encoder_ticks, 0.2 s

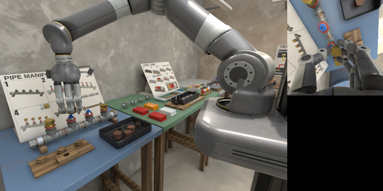R joints 20 45 51 87 -59 78 -126, 648 143 993, -1 0 -100, -78 62 1, 28, tips 0 -24 175, 30 12 176, 0 27 179, -30 14 176. Torso joints 758. Base. Camera 119 510 1199, 45 -85 -27, -88 -47 -1
2274,2558,2629,3038,1380,2940,618,28,0,-24,175,30,12,176,0,27,179,-30,14,176,758,0,0,2048

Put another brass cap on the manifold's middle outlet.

2306,2628,2713,3007,1266,2992,407,13,0,-14,172,30,12,176,0,11,174,-30,14,176,759,0,0,2048
